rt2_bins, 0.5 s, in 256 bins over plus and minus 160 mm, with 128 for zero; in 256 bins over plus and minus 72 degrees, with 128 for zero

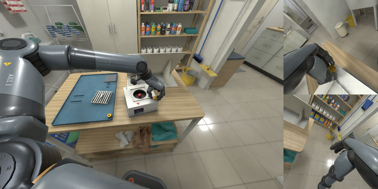R 381 -418 371, 1 0 -100, 100 1 1, 96, tips 17 -13 122, 29 106 123, 6 107 125, -18 107 121. L 509 39 111, 0 0 -100, -8 100 0, 21, tips 17 -26 124, 25 -64 125, 6 -63 124, -14 -43 56. Base. Head 15 45. Camera 129 20 511, 68 18 -71, 25 -97 0

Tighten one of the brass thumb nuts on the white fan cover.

0 128 128 128 128 128 128 0 128 128 128 128 128 128 128 128 128 128 128 128 128 128 128 128 128 191 176 128 129 128 129 124 128 128 124 128 128 130 135 128 128 128 128 128
